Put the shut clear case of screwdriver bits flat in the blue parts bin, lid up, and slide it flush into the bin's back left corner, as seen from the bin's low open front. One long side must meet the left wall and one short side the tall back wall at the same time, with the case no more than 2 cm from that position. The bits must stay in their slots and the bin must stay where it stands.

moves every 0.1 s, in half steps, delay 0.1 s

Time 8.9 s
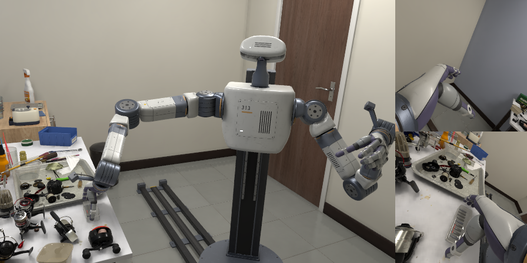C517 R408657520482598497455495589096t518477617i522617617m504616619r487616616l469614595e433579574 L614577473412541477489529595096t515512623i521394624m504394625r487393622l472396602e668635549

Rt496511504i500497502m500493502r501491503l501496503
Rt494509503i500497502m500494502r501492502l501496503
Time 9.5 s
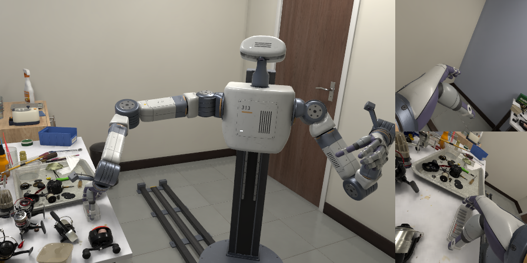C517 R408657520482598497455495589096t512488622i522612621m504605622r487605620l470608600e433579574 L614577473412541477489529595096t515512623i521394624m504394625r487393622l472396602e668635549

Rt495511502i500497502
Rt499510502i500496502m500497500
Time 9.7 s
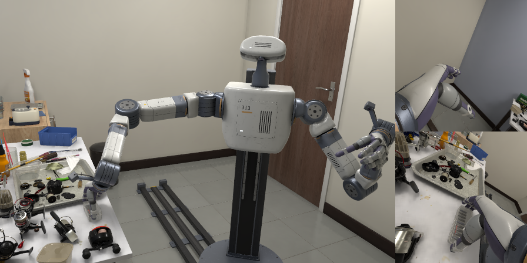C517 R408656520482598497455495589096t507487621i522610622m504604623r487604620l470608600e433579574 L614577473412541477489529595096t515512623i521394624m504394625r487393622l472396602e668635549

R500498500t500509502i500499501
R500482500
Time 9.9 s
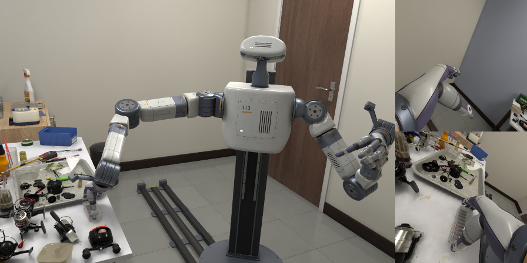C517 R408656520482598497455494589096t507488621i522608623m504604623r487604620l470608600e434579574 L614577473412541477489529595096t515512623i521394624m504394625r487393622l472396602e668635549

R500460500
R499436502
